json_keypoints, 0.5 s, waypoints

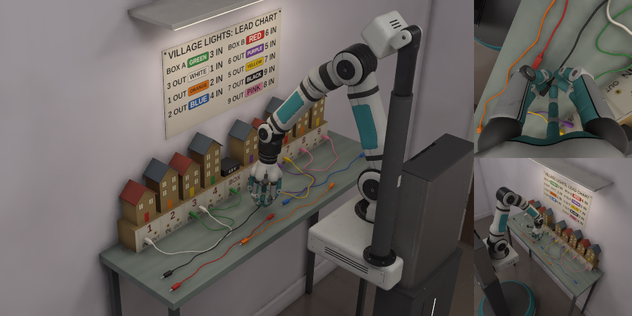R 460 64 912, 0 13 -99, 96 -29 -4, 18, tips 0 -16 146, 16 -5 146, 9 13 147, -10 16 148, -18 -7 148. Base. Camera -800 1597 2229, 58 -64 -50, -74 -67 1
{"arm": {"points": [459.8, 48.7, 1030.7, 441.7, 69.4, 912.4, 477.9, 58.4, 911.0], "thumb": [0.0, -16.3, 146.2], "index": [15.6, -5.4, 146.4], "middle": [9.3, 12.7, 146.7], "ring": [-10.2, 15.7, 147.7], "little": [-17.7, -7.0, 147.7]}, "base": [0.0, 0.0, 0.000]}

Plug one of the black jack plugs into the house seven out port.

{"arm": {"points": [478.3, -48.8, 1052.8, 460.1, -33.0, 934.0, 493.9, -36.9, 933.2], "thumb": [0.0, -16.4, 146.2], "index": [15.7, -5.5, 146.3], "middle": [9.6, 12.9, 146.9], "ring": [-11.2, 6.6, 143.6], "little": [-12.6, 1.0, 144.6]}}
